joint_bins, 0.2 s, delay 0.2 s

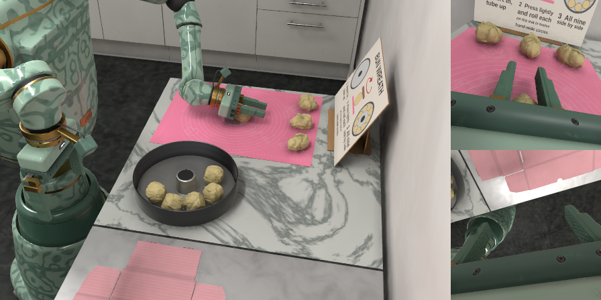R joints 16 115 -4 122 144 -99 58, 342 -418 308, 0 0 -100, 0 -100 0, 110. L joints 69 45 -117 96 -10 -84 -26, 565 278 39, 97 9 -21, 9 -100 0, 30. Torso joints 332. Base. Camera 794 -999 964, -20 74 -64, 97 26 0

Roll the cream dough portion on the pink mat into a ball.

127 128 129 128 128 128 128 255 118 131 133 145 130 110 126 70 128 128 128 128
